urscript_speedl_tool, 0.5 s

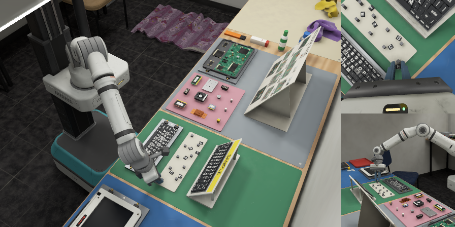R -50 1057 638, 35 93 12, 34 0 -94, 15. Camera 1085, 0 74 67, 100 1 0

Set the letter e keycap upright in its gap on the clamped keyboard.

speedl(in_tool([0.061, -0.110, -0.017, -0.19, -0.03, 0.52]), a=5)
rq_move(230)
